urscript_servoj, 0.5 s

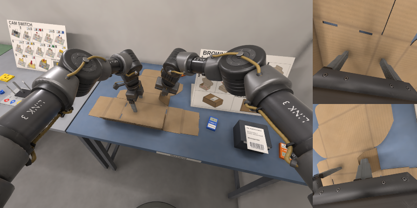R joints 87 -3 -119 51 -49 2 -16, 702 -22 875, 33 13 -93, -18 -96 -20, 0. L joints 86 -2 -130 39 -54 31 42, 661 119 839, -2 -10 -99, 98 -19 0, 94. Torso joints 773. Base. Head 2 50. Camera 129 2 1465, 64 2 -76, 3 -100 0
servoj([1.5252, -0.0586, -2.0706, 0.8944, -0.8493, 0.0357, -0.2857]) # right
rq_move(255) # right
servoj([1.4948, -0.0346, -2.2741, 0.6856, -0.9452, 0.5479, 0.7307]) # left
rq_move(37) # left
set_torso([0.773])
set_base([0.000, 0.000, 0.0000])
set_head([0.0276, 0.8694])

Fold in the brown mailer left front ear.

servoj([1.5836, 0.0172, -1.9213, 1.0796, -1.0498, 0.0086, 0.1645]) # right
rq_move(148) # right
servoj([1.6401, 0.3292, -1.9928, 1.3325, -1.0715, 0.2060, 0.8567]) # left
rq_move(87) # left
set_torso([0.770])
set_base([0.000, 0.000, -0.0003])
